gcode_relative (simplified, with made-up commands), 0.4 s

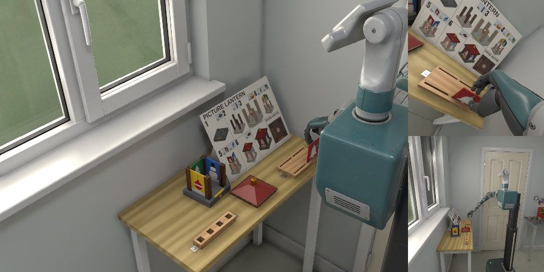R 429 -538 94, 9 0 -100, 99 -9 9, 22, tips 15 28 124, 24 65 126, 6 65 125, -10 41 66, -21 39 60. Base. Camera -240 871 1192, 54 -62 -57, -77 -64 -5

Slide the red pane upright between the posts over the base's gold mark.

G91 G1 X0.3 Y1.4 Z-0.3 A-0.5 B-0.3 C0.1 S10.0
M100 (thumb) -0.1 4.8 0.1
M100 (index) 0.1 -7.0 -0.3
M100 (middle) 0.0 -7.4 0.1
